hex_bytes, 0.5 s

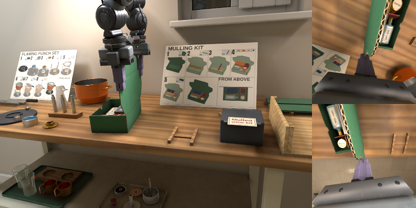R -122 160 719, 1 100 8, 99 0 -16, 2. L -81 163 978, -2 100 -9, -99 0 16, 2. Base. Camera 336, -2 30 95, 100 6 0

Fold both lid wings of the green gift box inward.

8107958027B87FFB34F6D80F86E80284A8004BFF69800800800
